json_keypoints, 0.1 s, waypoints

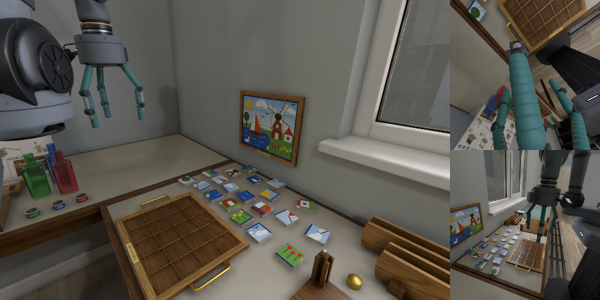R 384 199 301, 1 0 -100, 1 -100 0, 115. Base. Camera 218 -410 431, 63 68 -37, 73 -68 -1
{"arm": {"points": [383.5, 199.1, 421.0, 383.5, 265.8, 300.7, 385.0, 131.3, 301.3]}, "base": [0.0, 0.0, 0.000]}

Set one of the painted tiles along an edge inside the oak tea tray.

{"arm": {"points": [431.4, 193.2, 413.1, 431.8, 236.2, 292.4, 440.8, 146.7, 294.1]}, "base": [0.0, 0.3, -0.001]}
